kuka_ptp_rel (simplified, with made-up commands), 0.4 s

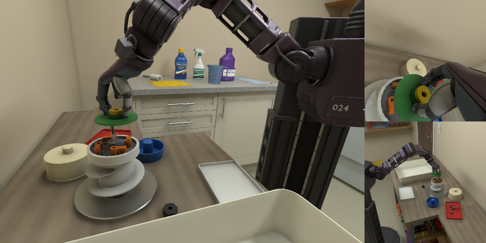R joints -2 131 -30 100 92 -67 111, 311 -575 1013, -1 0 -100, -26 -97 0, 33, tips 13 16 104, 20 62 105, 5 62 105, -8 35 47, -18 35 43. Torso joints 608. Base. Camera 680 -365 1139, -93 -16 -34, -18 98 4

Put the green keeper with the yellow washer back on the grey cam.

PTP_REL {A1 -0.44, A2 -0.82, A3 0.07, A4 -1.62, A5 -0.18, A6 0.16, A7 -1.06}
GRIP(18.2)
